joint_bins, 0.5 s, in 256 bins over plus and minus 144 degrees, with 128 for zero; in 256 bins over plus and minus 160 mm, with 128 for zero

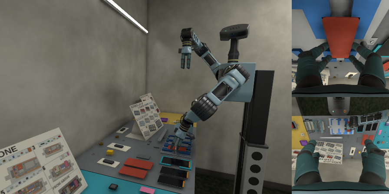R joints 139 10 -95 83 138 -99 -15, 347 29 573, 0 0 -100, 0 100 0, 112, tips 19 -66 131, 19 66 131, -19 66 131, -19 -66 131. L joints 46 43 -98 111 21 -67 -3, 381 137 33, 36 0 -93, 0 100 0, 53, tips 19 34 131, 19 -35 131, -19 -31 131, -19 31 131. Torso joints 832. Base. Camera 264 1170 521, 30 -94 -15, -95 -31 2

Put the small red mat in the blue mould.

128 128 128 128 128 128 128 255 128 128 128 128 128 128 128 128 128 128 128 128 128 128 128 128 128 128 128 87 128 128 128 128 128 128 128 128 128 128 128 128 128 128 128 128
